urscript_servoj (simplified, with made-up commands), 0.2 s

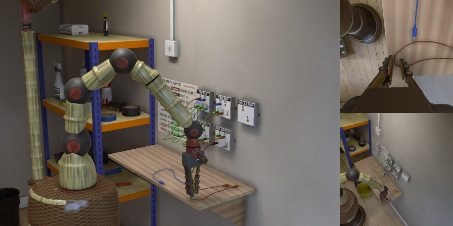R joints 54 5 42 95 0 38 -122, 328 -409 41, 0 -1 -100, 93 -37 0, 20. Torso joints 198. Base. Camera -1266 -1382 854, 80 55 -24, 57 -82 0
servoj([0.9415, 0.0832, 0.7255, 1.6548, -0.0029, 0.6693, -2.1342])
rq_move(217)
set_torso([0.198])
set_base([0.000, 0.000, 0.0000])

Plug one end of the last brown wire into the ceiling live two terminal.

servoj([0.9332, 0.0703, 0.6694, 1.6227, -0.0041, 0.7714, -1.9898])
rq_move(198)
